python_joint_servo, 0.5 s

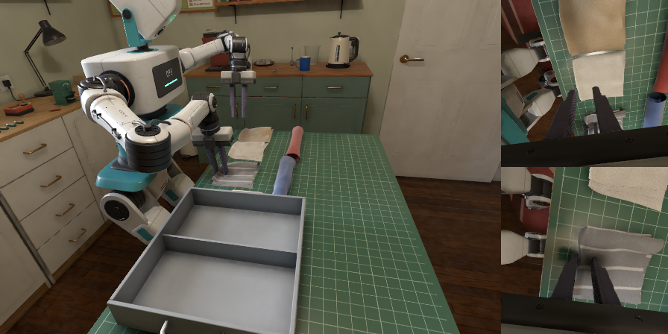R joints 78 43 -88 133 -104 83 2, 323 -101 16, 6 14 -99, 100 -4 6, 24. L joints 107 54 -94 126 109 -78 -23, 346 137 139, -2 -26 -97, 100 -8 0, 30. Torso joints 293. Base. Camera 589 -904 508, -17 85 -50, 98 17 -5
right.servo_j([1.362, 0.747, -1.537, 2.318, -1.819, 1.454, 0.034])
right.gripper.move(0.024)
left.servo_j([1.870, 0.951, -1.645, 2.205, 1.908, -1.365, -0.403])
left.gripper.move(0.030)
torso.move(0.293)
base.move(0.000, 0.000, 0.000)

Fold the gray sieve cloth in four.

right.servo_j([1.362, 0.747, -1.536, 2.304, -1.816, 1.452, 0.020])
right.gripper.move(0.018)
